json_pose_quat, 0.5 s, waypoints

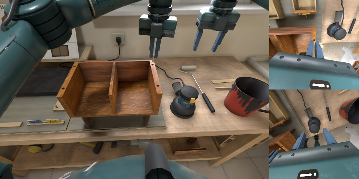R 599 -194 313, 0 0 -100, 1 -100 0, 60. L 536 -2 306, 0 0 -100, -8 -100 0, 7. Base. Head 8 45. Camera 110 11 540, 70 10 -71, 14 -99 0
{"right": {"position": [0.599, -0.194, 0.313], "rotation": [0.000, -1.000, -0.005, 0.001], "gripper": 0.060}, "left": {"position": [0.536, -0.002, 0.306], "rotation": [0.002, -0.999, 0.041, 0.002], "gripper": 0.007}, "base": [0.000, 0.000, 0.000], "head": [0.138, 0.787]}

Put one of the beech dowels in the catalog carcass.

{"left": {"position": [0.536, -0.001, 0.302], "rotation": [0.001, -0.999, 0.041, 0.003], "gripper": 0.000}, "head": [0.141, 0.787]}
